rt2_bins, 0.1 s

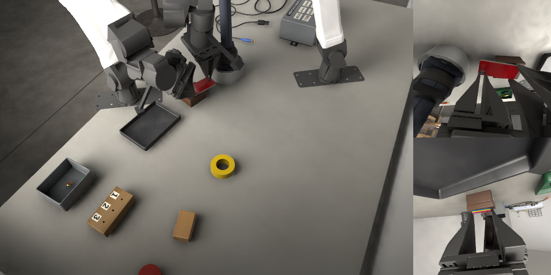R 102 -124 43, -39 70 -60, -87 -50 -2, 38. L 61 -61 60, -18 -9 -98, 47 -88 -1, 9. Camera 742 -111 652, -61 3 -79, 10 99 -5

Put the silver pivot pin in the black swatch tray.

0 128 128 128 128 128 128 139 128 128 130 128 128 128 242
